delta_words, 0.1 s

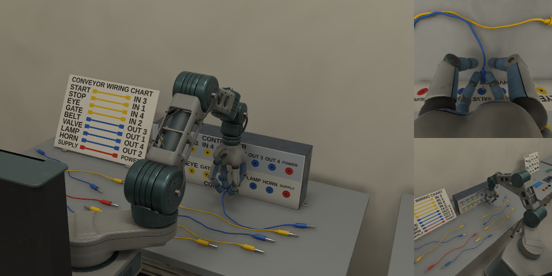R 104 758 1416, 0 100 0, -34 0 94, 27, tips 0 -27 157, 27 0 158, 0 19 159, -19 0 159. Base. Camera 1625, 2 38 92, 100 -5 0

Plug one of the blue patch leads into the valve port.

R right 5 down 3 away 3 tipaway 0 close 15t500500500m500486493r514500493 B500500500
